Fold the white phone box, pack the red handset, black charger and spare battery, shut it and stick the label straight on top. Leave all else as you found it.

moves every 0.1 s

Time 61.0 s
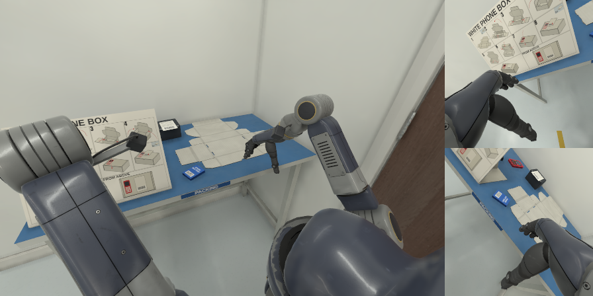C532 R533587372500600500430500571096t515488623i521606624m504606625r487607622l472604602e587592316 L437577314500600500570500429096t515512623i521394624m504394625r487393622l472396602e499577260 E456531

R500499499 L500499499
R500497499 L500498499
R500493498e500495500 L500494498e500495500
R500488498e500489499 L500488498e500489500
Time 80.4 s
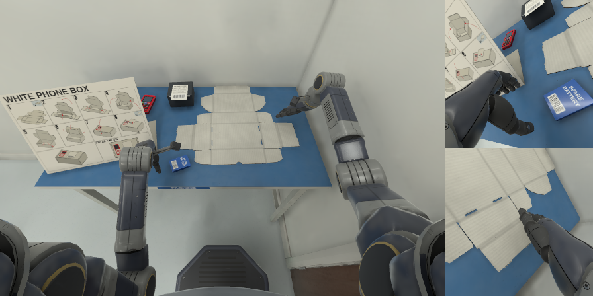C555 R577644380514594469462534586028t555604574i526641600m504653602r483645597l460623585e585600299 L440646339498600505542505410078t515500624i521406625m504407625r488406622l472405607e450632243 E500555

L537482502498502499500
L540481508497503499500
L539482510496502498500
L524488506
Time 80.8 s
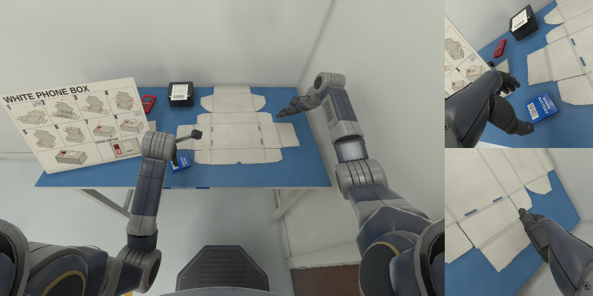C555 R577644380514594469462534586029t555604574i526641600m504653602r483645597l460623585e585600298 L455639342500600501540501408078t515500624i521406625m504407625r488406622l472405607e450631254 E500555

L508496501499501500500
L500499499500501500500
hold
hold
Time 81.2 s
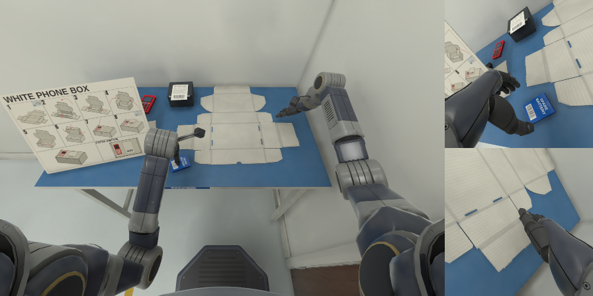C555 R577644379514594469462534586029t555604574i526641600m504653602r483645597l460623585e585601298 L458638343500600500539500408078t515500624i521406625m504407625r488406622l472405607e451631256 E500555

L499500499
hold
L499500498
hold
hold
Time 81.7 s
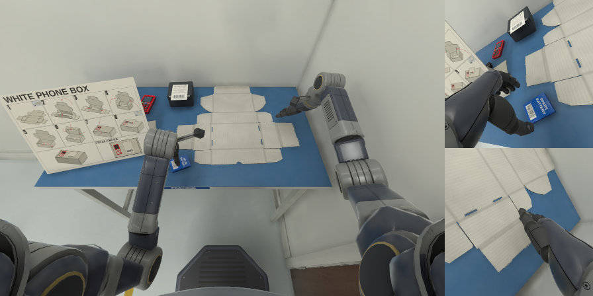C555 R577644379514594469462534586029t555604574i526641600m504653602r483645597l460623585e585600298 L457638343500600500539500408078t515500624i521406625m504407625r488406622l472405607e450631256 E500555

hold
L500513500500498500500t500499500i500501500r500501500
L501526500500497500500t500498500i500502500r500503500l501502501
L501529499500497500500t500494501i500504501m500501500
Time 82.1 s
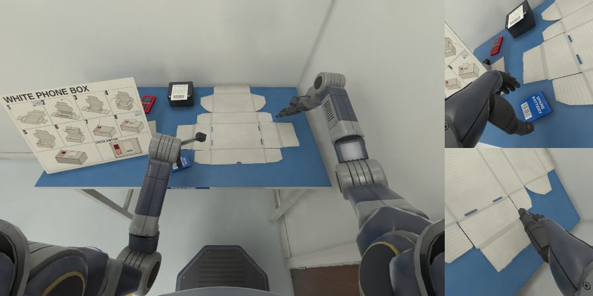C555 R577644379514594469462534586029t555604574i526641600m504653602r483645597l460623585e585600298 L458646343500600500542500409076t515499624i521408625m504407625r488407622l472406608e450632253 E500555

L500526499t500497500i500504500m500503500r500503500l500503501
L500524499t500495500i500503500m500501500r500502500l500502501
L499521499t500489500i500506500m500503500
L499513499t500501500i500499500
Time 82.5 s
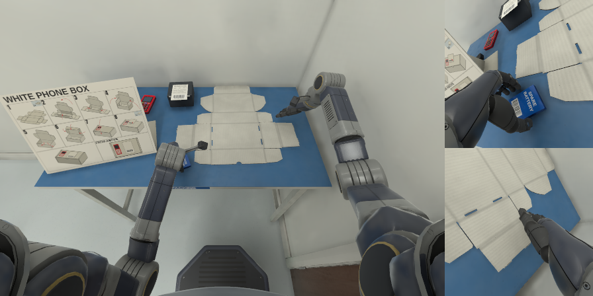C555 R577644379514594469462534586029t555604574i526641600m504653602r483645597l460623585e585600298 L458656343500600500543500410064t515490625i521413625m504409625r488410622l472408608e449632248 E500555

Li500499500
hold
Lt500496500i500505500m500504500r500504500l500504501
Lt500496500m500505500r500505500l500505501
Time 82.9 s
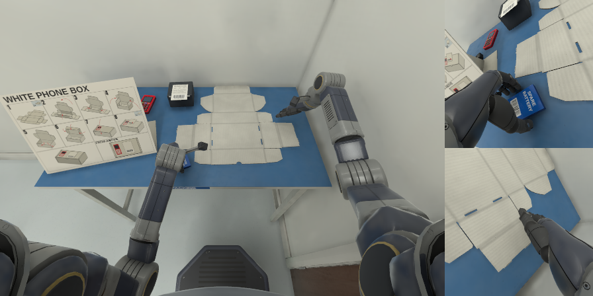C555 R577644379514594469462534586029t555604574i526641600m504653602r483645597l460623585e585600298 L458656343500600500543500410068t515495625i521412625m504411625r488411622l472410609e449632247 E500555

Lt500496500i500505500m500505500r500505500l500505500
Lt500496500i500505500m499505500r500505500l500504500
Li500505500m499505500r500505500l500504500
Lt500496500i500505500m500505500r500505500l500505500
